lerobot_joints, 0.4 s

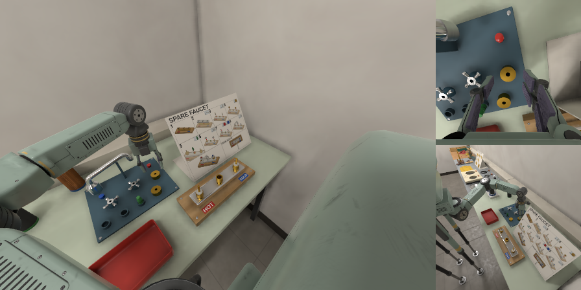R joints -34 105 88 97 75 90 -49, 726 -140 70, 0 0 -100, -25 -97 0, 56. Torso joints 601. Base. Camera 219 -58 534, 57 -53 -63, -68 -74 0
{"j1.pos": -34.2, "j2.pos": 104.8, "j3.pos": 87.7, "j4.pos": 97.1, "j5.pos": 75.0, "j6.pos": 90.3, "j7.pos": -48.6, "grip.pos": 47, "t1.pos": 601.2, "forward.pos": 0.0, "left.pos": 0.0, "turn_left.pos": 0.0}

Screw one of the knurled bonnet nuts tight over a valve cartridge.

{"j1.pos": -34.4, "j2.pos": 102.0, "j3.pos": 89.7, "j4.pos": 98.6, "j5.pos": 78.1, "j6.pos": 88.4, "j7.pos": -49.3, "grip.pos": 47, "t1.pos": 602.0, "forward.pos": 0.1, "left.pos": -0.1, "turn_left.pos": 0.0}
